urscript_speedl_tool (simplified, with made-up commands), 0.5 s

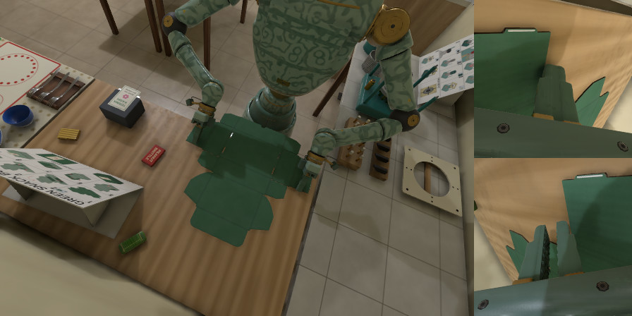R -77 795 468, -30 67 -67, 28 74 61, 10. L 346 809 287, -27 70 -66, -28 -71 -64, 0. Base. Camera 1587, 10 89 45, 99 -12 0

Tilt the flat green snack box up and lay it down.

right: speedl(in_tool([0.019, 0.053, -0.145, 0.48, 0.00, -0.01]), a=5)
right: rq_move(194)
left: speedl(in_tool([0.016, 0.001, -0.105, -0.42, 0.01, 0.01]), a=5)
left: rq_move(228)
set_base([0.000, 0.000, 0.000])
